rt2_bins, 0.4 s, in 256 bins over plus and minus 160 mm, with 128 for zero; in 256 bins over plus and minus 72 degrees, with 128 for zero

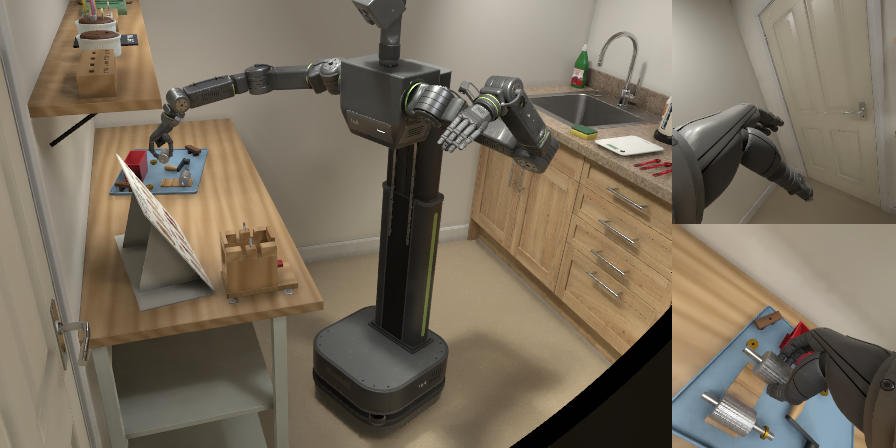R 517 -613 117, -14 11 -98, 78 -59 -18, 30, tips 13 18 104, 20 60 105, 6 61 105, -8 35 47, -19 35 43. L 390 497 452, 57 -25 -79, -79 -45 -42, 81, tips 13 10 103, 18 -89 104, 3 -90 105, -11 -90 102, -24 -88 86. Base. Camera 1422 1277 924, -60 -65 -47, -75 67 2

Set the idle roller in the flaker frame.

0 128 129 129 128 128 129 207 128 128 128 128 128 128 128 128 128 128 128 128 128 128 128 128 130 127 128 128 128 0 128 128 128 128 128 128 128 128 128 128 128 128 128 128 128 124 179 125
